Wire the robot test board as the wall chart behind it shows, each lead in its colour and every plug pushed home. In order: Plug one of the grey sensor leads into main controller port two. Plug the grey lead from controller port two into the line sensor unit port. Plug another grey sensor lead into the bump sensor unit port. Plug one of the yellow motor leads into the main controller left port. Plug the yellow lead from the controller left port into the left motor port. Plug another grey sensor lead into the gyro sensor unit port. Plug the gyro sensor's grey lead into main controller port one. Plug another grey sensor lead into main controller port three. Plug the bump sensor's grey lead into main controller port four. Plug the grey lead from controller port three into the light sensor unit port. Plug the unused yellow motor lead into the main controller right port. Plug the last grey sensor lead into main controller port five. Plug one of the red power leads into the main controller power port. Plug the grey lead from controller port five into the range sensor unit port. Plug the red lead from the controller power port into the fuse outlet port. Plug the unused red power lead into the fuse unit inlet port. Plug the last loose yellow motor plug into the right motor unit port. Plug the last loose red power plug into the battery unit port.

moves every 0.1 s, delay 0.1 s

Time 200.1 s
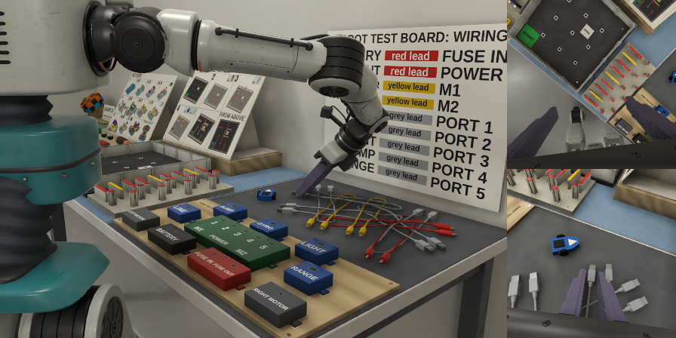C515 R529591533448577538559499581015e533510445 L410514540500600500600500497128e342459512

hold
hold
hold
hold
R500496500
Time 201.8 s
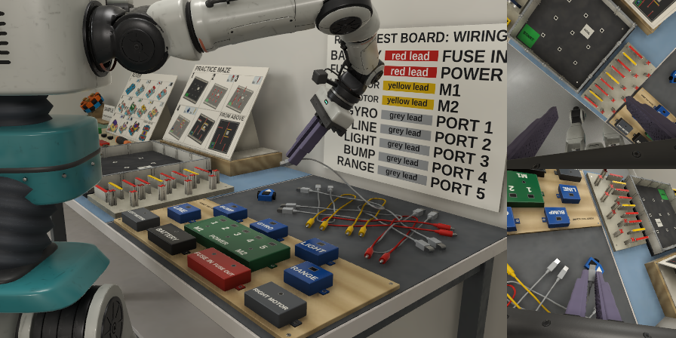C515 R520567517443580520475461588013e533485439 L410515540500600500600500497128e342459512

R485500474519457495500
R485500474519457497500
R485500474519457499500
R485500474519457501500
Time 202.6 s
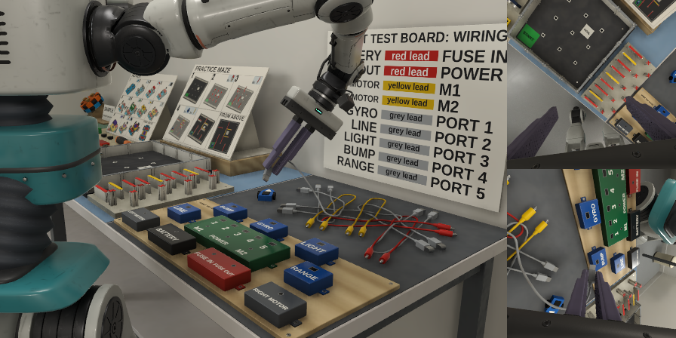C515 R506567494441580491425441471013e531481433 L410515540500600500600500497128e342459512

R486499474519458509500
R486500474519459510500
R486499474519459512500
R485499474519459514500
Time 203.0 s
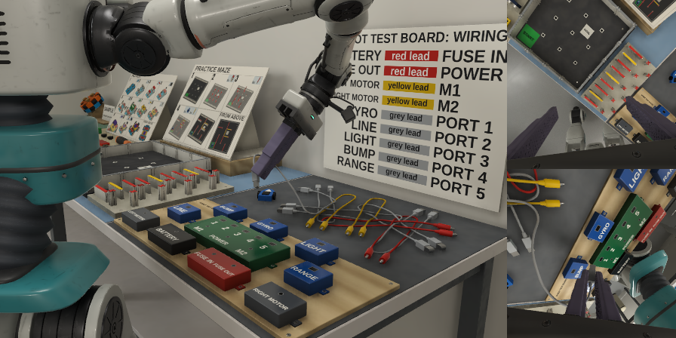C515 R500566482441578477468451419013e531481431 L410515540500600500600500497128e342459512

R485499474519460515500
R487499475518463516500
R488499477516466516500
R490502482513473513500
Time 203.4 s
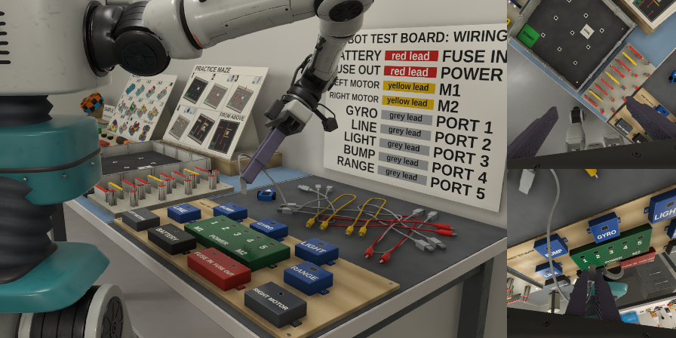C515 R493566470443573463531478408013e531481429 L410514540500600500600500497128e342459512

R492506487509480510500
R495511492505488506500
R498515496503494503500
R500513499
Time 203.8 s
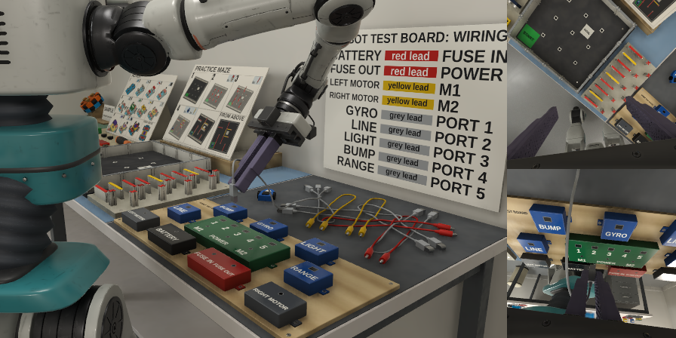C515 R490568464444570456560497420013e531483430 L410514540500600500600500497128e342459512

R500509500
hold
hold
hold
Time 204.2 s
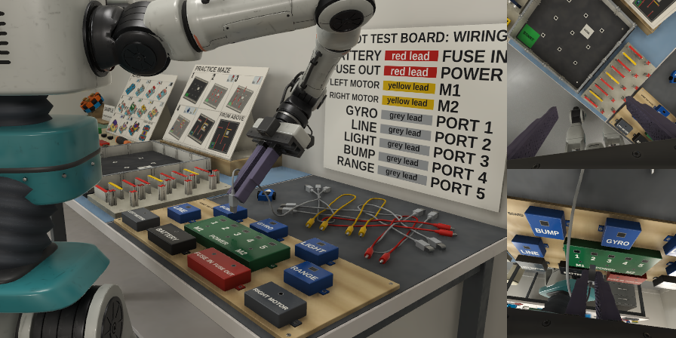C515 R490573464445570455563500422013e532485431 L410514540500600500600500497128e342459512

R500507500
R500514500
R500515499
R500512500
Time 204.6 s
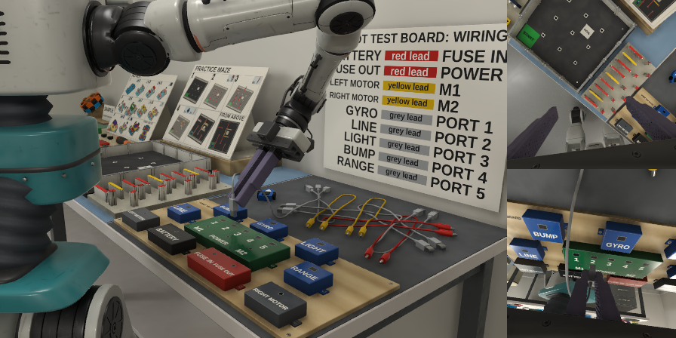C515 R490576464445570455562500422013e532486432 L410514540500600500600500497128e342459512

R500510500501500499500
R501510500
R500511500
R500512500
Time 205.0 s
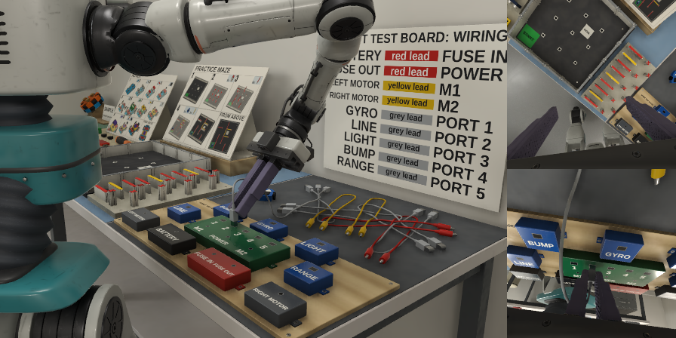C515 R490581464445571456562500422013e533488433 L410514540500600500600500497128e342459512

R500513500
R500515500
R500513500
hold
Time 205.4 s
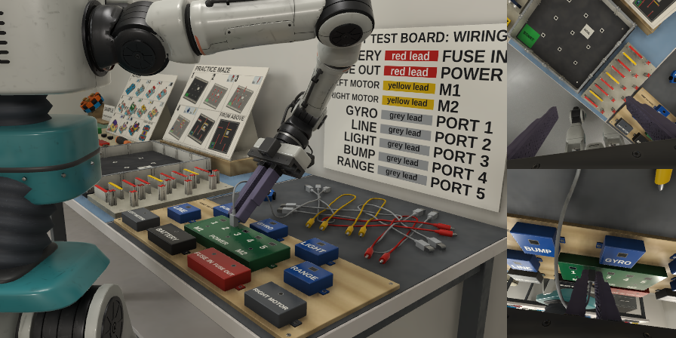C515 R490583464444569455563500422013e533490435 L410514540500600500600500497128e342459512

R500513500
hold
R500512500
R500508500
R500503500
R500500500
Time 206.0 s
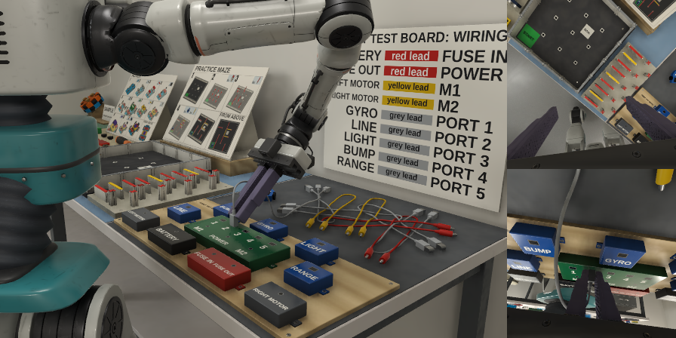C515 R490583464444569454563500422013e533491435 L410515540500600500600500497128e342459512

R500499501
R500498501
hold
hold
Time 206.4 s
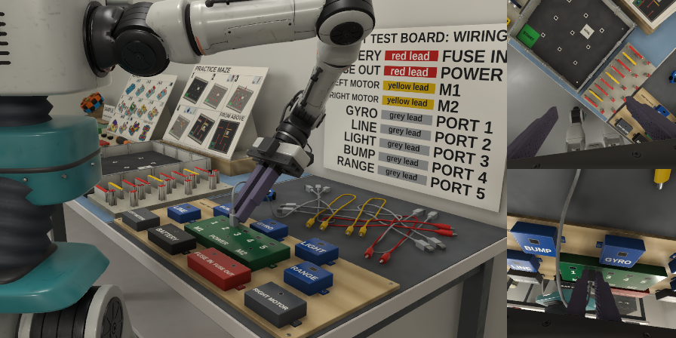C515 R490583463445571456563500422013e533489434 L410514540500600500600500497128e342459512

R501500501
R501502501500500501510
R501502501500500500508
hold
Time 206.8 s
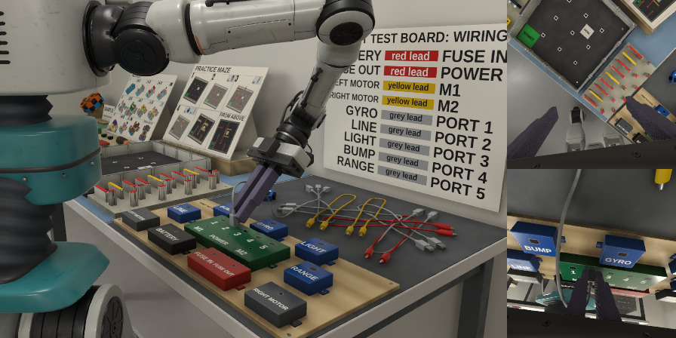C515 R490583463445570455563500422013e533489435 L410514540500600500600500497128e342459512

hold
hold
hold
hold
R503496502
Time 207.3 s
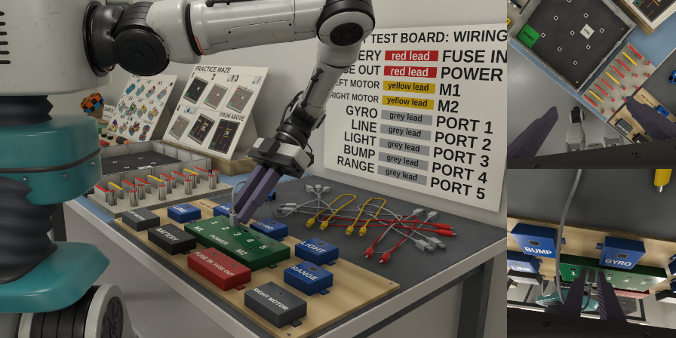C515 R490583464445571456563500422021e533490435 L410514540500600500600500497128e342459512

R507491505
R512483510
R517475515500501500500
R518470518500505498500
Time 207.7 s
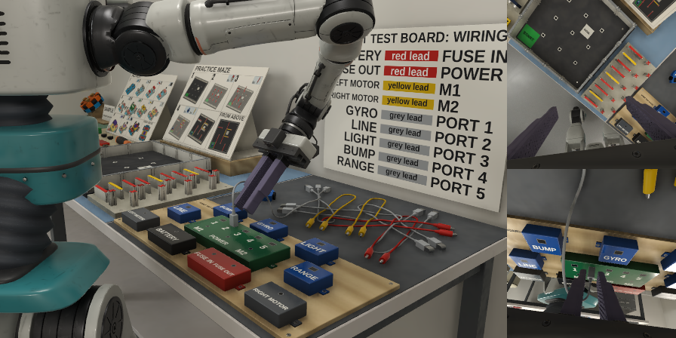C515 R494578467445571456563500422021e533489434 L410514540500600500600500497128e342459512

R517471521501509495500
R516480526501515493500
R516491532502521491500
R518498538502527490500
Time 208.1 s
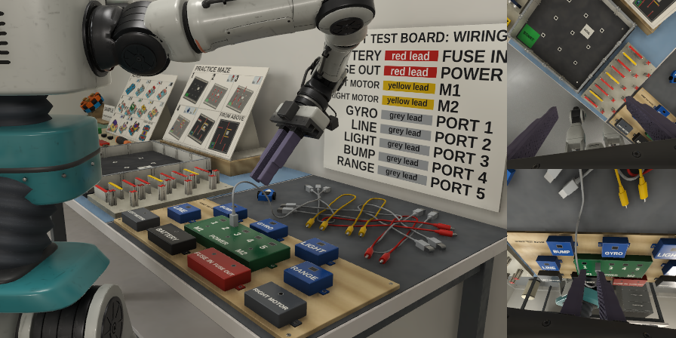C515 R502567478444576467547496412021e532486432 L410514540500600500600500497128e342459512

R520501541502530491500
R521501542503531492500e500501497
R521501542503531493500
R521501543504532495500
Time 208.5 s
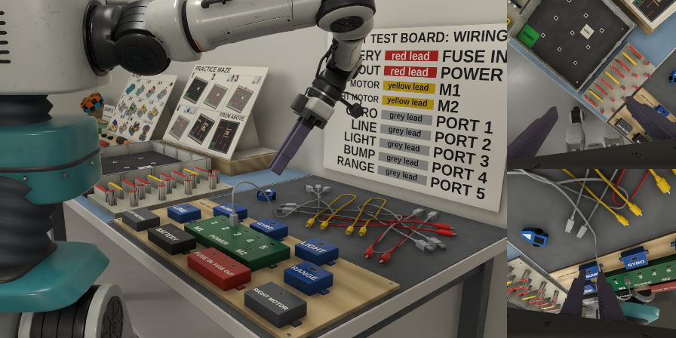C515 R511567496447584495503496400021e532485430 L410514540500600500600500497128e342459512

R521501543504532497500
R523501542505532499500
R522500542506532501500
R523499542506532503500
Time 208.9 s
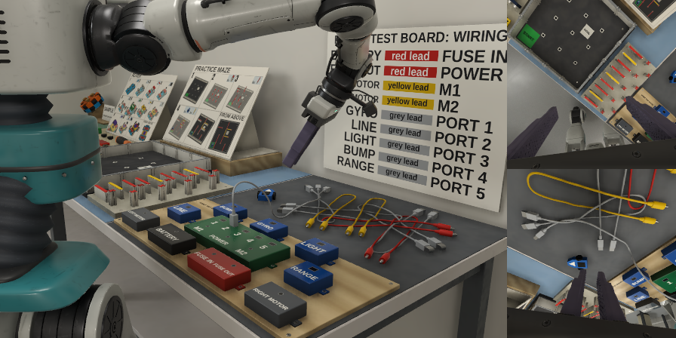C515 R520567515454585525455502411021e532485430 L410515540500600500600500497128e342459512

R522499542506531505500
R522500541507531506500
R521502539508529507500
R518508533507524507500
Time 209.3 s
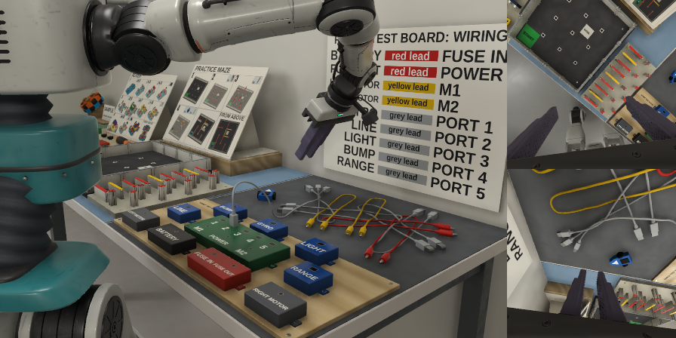C515 R529567531464579549422504437021e532486431 L410515540500600500600500497128e341459512

R515515526506519506500
R509520516504512504500
R505521508503506502500
R502515503
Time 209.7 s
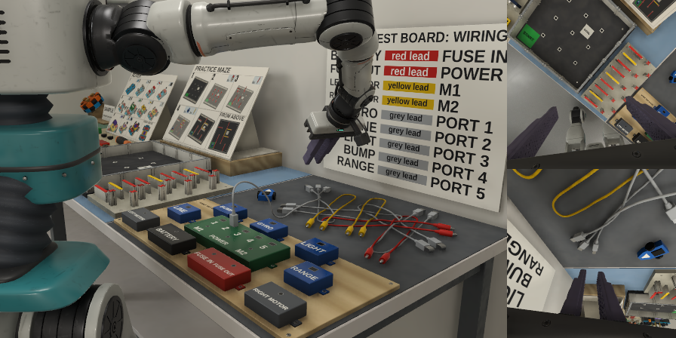C515 R536574543474571565407500463021e533491435 L410514540500600500600500497128e341459512

R500509501
R500504500
hold
hold
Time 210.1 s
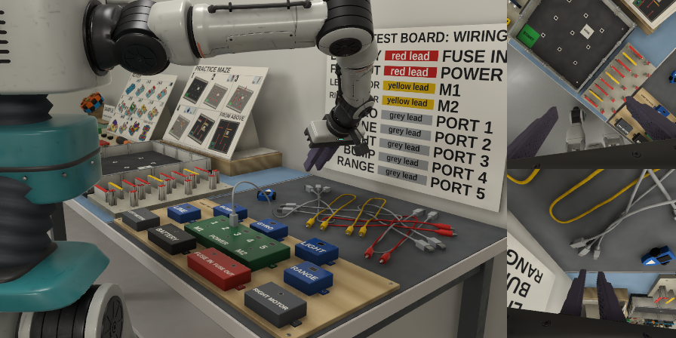C515 R536578544475570566407500464021e534493436 L410514540500600500600500497128e341459512

R497503503
R495507507
R492514510
R492519511500501500500
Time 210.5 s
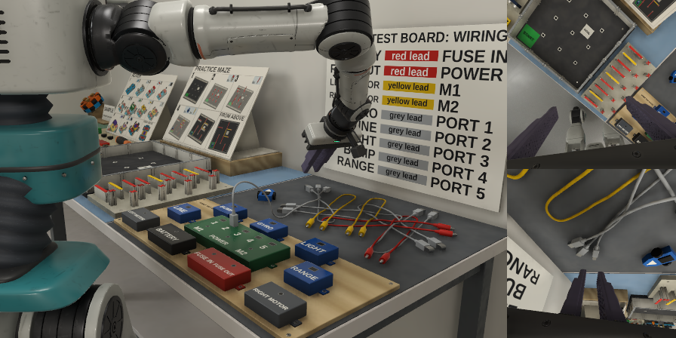C515 R534580546475571566407500464021e534495438 L410514540500600500600500497128e342459512

R494522507
R497522503
R500517501
R500512499
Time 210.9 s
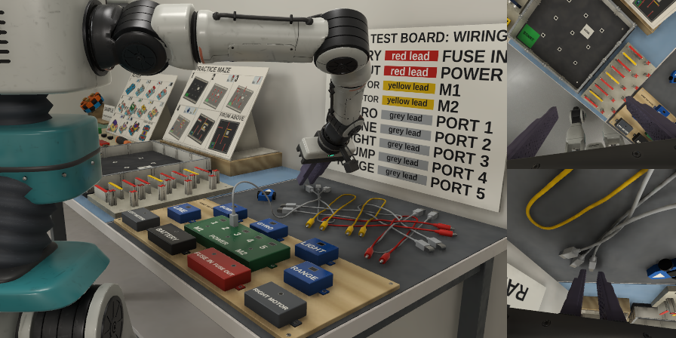C515 R532589549475571566406500465021e534501442 L410514540500600500600500497128e342459512

R502506494
R504502489
R505500487
R505500488
